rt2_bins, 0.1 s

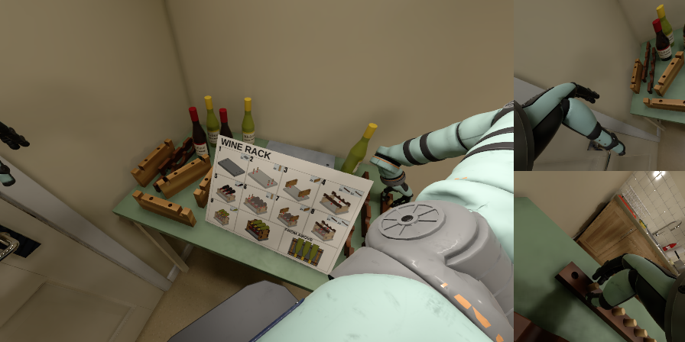R 145 -659 39, 0 0 -100, -83 -56 0, 25, tips 13 21 104, 20 58 105, 5 58 105. L 477 176 379, 0 0 -100, -100 0 0, 81, tips 13 10 103, 18 -89 104, 3 -90 105. Base. Head -32 46. Camera 83 -44 605, 56 -36 -74, -52 -85 2

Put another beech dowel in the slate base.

0 128 128 128 128 128 128 193 128 131 128 128 124 128 129 125 128 128 128 128 128 128 128 0 128 128 128 128 128 128 128 128 128 128 128 128 128 128
